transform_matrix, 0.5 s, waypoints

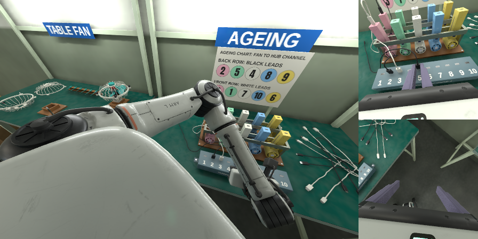R 385 -353 282, 24 -11 -97, -42 -91 0, 128. L 485 111 72, 63 45 -63, 58 -81 0, 15. Base. Head 52 42. Camera 121 66 561, 45 59 -67, 79 -61 0
right matrix: 0.876 -0.421 0.236 0.385 -0.407 -0.907 -0.109 -0.353 0.260 0.000 -0.966 0.282; gripper: 0.128
left matrix: 0.514 0.582 0.630 0.485 0.364 -0.813 0.454 0.111 0.777 -0.004 -0.630 0.072; gripper: 0.015
base: 0.000 0.000 0.000
head: 0.914 0.734

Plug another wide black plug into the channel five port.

right matrix: 0.876 -0.421 0.236 0.384 -0.407 -0.907 -0.109 -0.352 0.260 0.000 -0.966 0.282
left matrix: 0.516 0.576 0.634 0.485 0.362 -0.817 0.448 0.111 0.776 -0.002 -0.631 0.052; gripper: 0.000
head: 0.907 0.734
